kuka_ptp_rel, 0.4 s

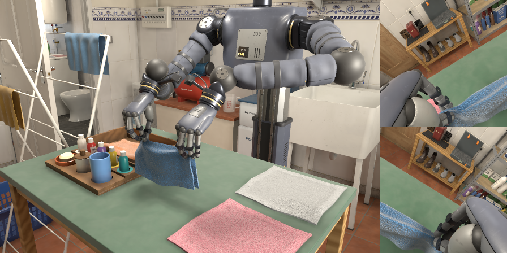R joints 43 15 -40 93 19 -82 44, 624 -68 166, 3 14 -99, 100 -1 3, 0, tips 16 34 123, 21 47 125, 4 49 123, -12 47 121, -28 49 109. L joints 76 36 -88 94 45 -60 71, 626 105 167, 2 -14 -99, -100 1 -3, 3, tips 16 -33 124, 21 -50 126, 9 -52 126, -13 -47 122, -28 -49 110. Torso joints 810. Base. Camera 1237 634 507, -73 -61 -32, -64 77 -1

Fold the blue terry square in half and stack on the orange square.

R: PTP_REL {A1 -1.32, A2 1.49, A3 0.54, A4 9.41, A5 0.61, A6 -7.39, A7 1.80}
L: PTP_REL {A1 1.21, A2 3.43, A3 1.19, A4 9.25, A5 0.58, A6 -5.53, A7 2.36}
L: GRIP(0.5)
